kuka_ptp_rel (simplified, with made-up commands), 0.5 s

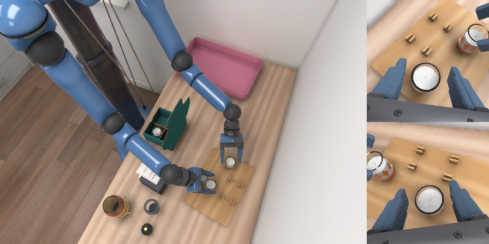R joints 2 22 69 33 -58 130, 691 -141 86, 56 43 -71, 61 -79 0, 66. L joints -10 31 54 36 -54 125, 701 0 85, 43 -56 -71, -79 -61 0, 66. Torso joints 736. Base. Camera 788 -358 1123, -32 33 -89, 78 62 -6

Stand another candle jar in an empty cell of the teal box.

R: PTP_REL {A1 0.10, A2 0.12, A3 -1.41, A4 0.56, A5 1.02, A6 -0.96}
R: GRIP(25.5)
L: PTP_REL {A1 0.10, A2 0.55, A3 -2.34, A4 0.84, A5 1.38, A6 -1.38}
L: GRIP(26.1)
